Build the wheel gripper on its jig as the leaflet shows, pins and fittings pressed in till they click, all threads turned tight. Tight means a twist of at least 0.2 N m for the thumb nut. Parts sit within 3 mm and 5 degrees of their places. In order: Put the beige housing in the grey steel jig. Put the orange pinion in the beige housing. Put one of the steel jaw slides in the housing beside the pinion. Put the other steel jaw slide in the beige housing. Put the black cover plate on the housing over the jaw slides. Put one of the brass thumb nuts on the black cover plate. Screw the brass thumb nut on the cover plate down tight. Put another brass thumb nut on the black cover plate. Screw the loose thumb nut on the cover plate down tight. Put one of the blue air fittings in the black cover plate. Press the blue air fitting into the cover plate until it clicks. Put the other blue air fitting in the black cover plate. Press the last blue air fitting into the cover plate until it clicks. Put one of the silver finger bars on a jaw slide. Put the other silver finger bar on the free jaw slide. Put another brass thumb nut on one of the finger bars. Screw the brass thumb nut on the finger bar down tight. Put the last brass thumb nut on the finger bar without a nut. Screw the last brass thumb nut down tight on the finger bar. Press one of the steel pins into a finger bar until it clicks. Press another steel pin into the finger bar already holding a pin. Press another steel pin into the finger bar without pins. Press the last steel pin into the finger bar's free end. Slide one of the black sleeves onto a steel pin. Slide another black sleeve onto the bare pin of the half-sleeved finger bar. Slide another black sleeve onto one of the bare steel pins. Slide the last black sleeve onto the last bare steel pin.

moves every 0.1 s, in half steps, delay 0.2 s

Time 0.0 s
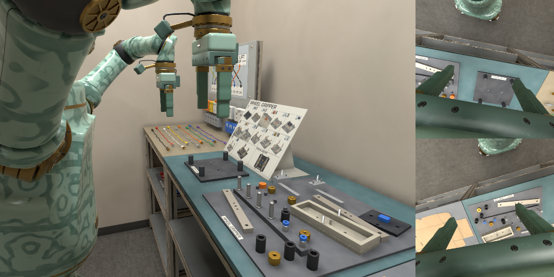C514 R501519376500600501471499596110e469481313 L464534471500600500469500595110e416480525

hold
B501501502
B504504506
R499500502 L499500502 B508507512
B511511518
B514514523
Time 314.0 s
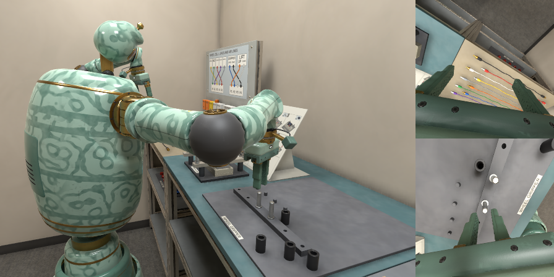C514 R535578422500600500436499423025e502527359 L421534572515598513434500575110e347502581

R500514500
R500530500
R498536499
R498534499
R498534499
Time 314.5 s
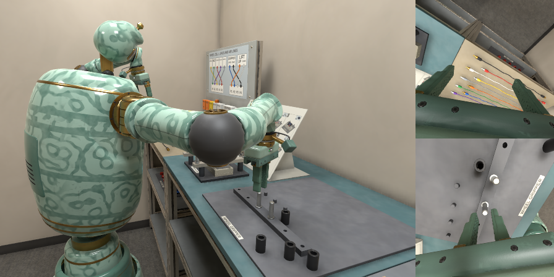C514 R535582422500600499436499423025e502527359 L421534572515598513434500575110e347502581

R500532500
R500530500
R500526500
R499514497
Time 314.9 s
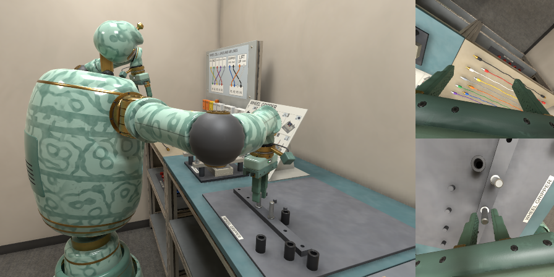C514 R535589422500600499436499423025e502527359 L421534572515598513434500575110e347502581

R499504497
R498500499
R500500500500500500475
hold
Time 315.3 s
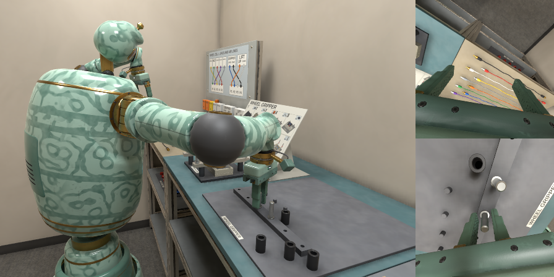C514 R535592422500600499436499423025e502527359 L421534572515598513434500575110e347502581

hold
hold
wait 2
R499476502
R497454510
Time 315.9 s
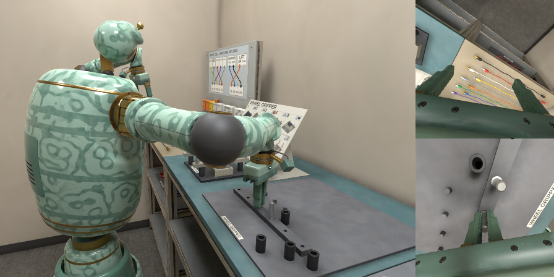C514 R535592422500600499436499423011e502527359 L421534572515598513434500575110e347502581

R495448536
R493454567
R492466592
R490478604e576502579
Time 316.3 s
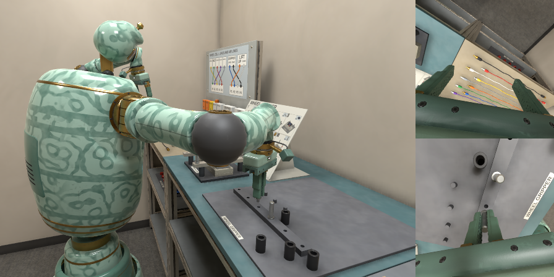C514 R534582430500600499436500423011e507527364 L421534572515598513434500575110e347502581

R488484610e572496590
R488484610
R488484610
R487484611
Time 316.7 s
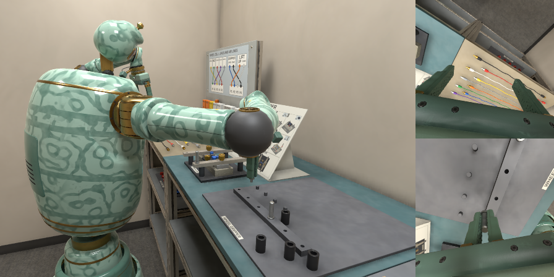C514 R532579450500600499436499423011e523527383 L421534572515598513434500575110e347502581

R487484611
R487484611
R488484610
R488486610
